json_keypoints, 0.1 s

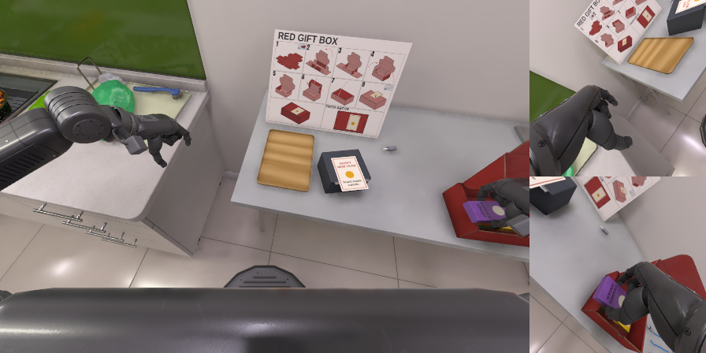R 259 -535 983, 1 -24 -97, 100 0 1, 29, tips 16 16 124, 16 76 125, 6 45 63, -10 42 56, -22 42 50. L 408 234 1015, 0 0 -100, -82 57 0, 47, tips 15 -5 125, 15 -89 125, 6 -44 74, -10 -40 66, -22 -39 59. Base. Head 0 58. Camera 58 0 1455, 53 0 -85, 0 -100 0
{"right": {"points": [258.0, -506.6, 1099.0, 234.6, -535.4, 982.3, 283.5, -535.2, 982.7], "thumb": [15.7, 16.5, 124.3], "index": [15.6, 75.6, 125.3], "middle": [6.1, 45.1, 62.6], "ring": [-9.9, 42.5, 55.7], "little": [-21.9, 41.9, 50.5]}, "left": {"points": [407.6, 234.2, 1135.0, 380.6, 253.4, 1015.0, 435.4, 215.0, 1015.1], "thumb": [15.0, -4.6, 124.7], "index": [15.0, -89.4, 125.3], "middle": [6.2, -43.7, 74.1], "ring": [-9.9, -40.0, 66.1], "little": [-21.7, -39.1, 59.4]}, "base": [0.0, 0.0, 0.000], "head": [0.000, 1.013]}

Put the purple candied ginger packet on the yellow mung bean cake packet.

{"right": {"points": [239.5, -567.4, 1097.1, 220.9, -596.0, 980.8, 254.7, -597.9, 980.8], "thumb": [16.8, 31.6, 122.1], "index": [17.0, 61.2, 122.5], "ring": [-10.4, 42.0, 56.4], "little": [-21.6, 41.9, 50.4]}, "left": {"points": [407.8, 233.9, 1135.1, 380.8, 253.1, 1015.0, 435.5, 214.9, 1015.1], "thumb": [15.1, -5.5, 124.7], "index": [15.0, -89.6, 125.2], "middle": [6.2, -43.8, 73.9], "ring": [-10.0, -40.0, 66.3], "little": [-20.7, -38.6, 59.5]}, "base": [0.0, -0.1, 0.000]}
